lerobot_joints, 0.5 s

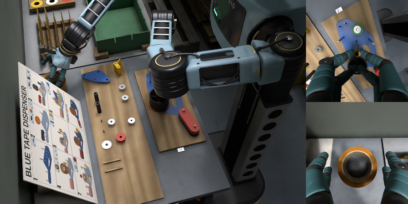R joints 70 33 -98 64 -132 38 -34, 684 -227 81, 61 0 -79, 0 -100 0, 112, tips 19 -66 131, 19 66 131, -19 66 131, -19 -66 132. L joints 84 -4 -106 101 -100 76 -97, 279 -102 133, 0 0 -100, -91 42 0, 7, tips 19 11 131, 19 -12 131, -19 -4 130, -19 7 130. Torso joints 830. Base. Camera 525 728 1063, -15 -59 -79, -97 26 -1
{"right_j1.pos": 70.1, "right_j2.pos": 32.5, "right_j3.pos": -97.5, "right_j4.pos": 64.0, "right_j5.pos": -131.5, "right_j6.pos": 38.4, "right_j7.pos": -34.3, "right_grip.pos": 100, "right_thumb_x.pos": 18.5, "right_thumb_y.pos": -66.3, "right_thumb_z.pos": 130.9, "right_index_x.pos": 18.6, "right_index_y.pos": 66.3, "right_index_z.pos": 130.8, "right_middle_x.pos": -18.6, "right_middle_y.pos": 65.8, "right_middle_z.pos": 131.4, "right_ring_x.pos": -18.6, "right_ring_y.pos": -65.8, "right_ring_z.pos": 131.5, "left_j1.pos": 83.8, "left_j2.pos": -4.4, "left_j3.pos": -105.9, "left_j4.pos": 101.4, "left_j5.pos": -99.5, "left_j6.pos": 76.2, "left_j7.pos": -97.1, "left_grip.pos": 6, "left_thumb_x.pos": 18.6, "left_thumb_y.pos": 11.2, "left_thumb_z.pos": 131.0, "left_index_x.pos": 18.6, "left_index_y.pos": -12.2, "left_index_z.pos": 130.7, "left_middle_x.pos": -18.6, "left_middle_y.pos": -4.0, "left_middle_z.pos": 130.1, "left_ring_x.pos": -18.6, "left_ring_y.pos": 6.7, "left_ring_z.pos": 129.9, "t1.pos": 830.5, "forward.pos": 0.0, "left.pos": 0.0, "turn_left.pos": 0.0}

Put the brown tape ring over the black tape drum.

{"right_j1.pos": 68.8, "right_j2.pos": 32.2, "right_j3.pos": -97.8, "right_j4.pos": 63.4, "right_j5.pos": -133.0, "right_j6.pos": 37.4, "right_j7.pos": -33.1, "right_grip.pos": 100, "right_thumb_x.pos": 18.5, "right_thumb_y.pos": -66.3, "right_thumb_z.pos": 130.5, "right_index_x.pos": 18.6, "right_index_y.pos": 65.9, "right_index_z.pos": 131.6, "right_middle_x.pos": -18.6, "right_middle_y.pos": 65.7, "right_middle_z.pos": 131.5, "right_ring_x.pos": -18.6, "right_ring_y.pos": -65.8, "right_ring_z.pos": 131.5, "left_j1.pos": 82.9, "left_j2.pos": -3.3, "left_j3.pos": -106.1, "left_j4.pos": 100.8, "left_j5.pos": -99.4, "left_j6.pos": 74.9, "left_j7.pos": -98.6, "left_grip.pos": 0, "left_thumb_x.pos": 18.5, "left_thumb_y.pos": -1.1, "left_thumb_z.pos": 125.7, "left_index_x.pos": 18.6, "left_index_y.pos": 7.2, "left_index_z.pos": 120.9, "left_middle_x.pos": -18.6, "left_middle_y.pos": 12.8, "left_middle_z.pos": 120.3, "left_ring_x.pos": -18.6, "left_ring_y.pos": -10.0, "left_ring_z.pos": 120.9, "t1.pos": 830.5, "forward.pos": -0.2, "left.pos": 0.1, "turn_left.pos": 0.0}
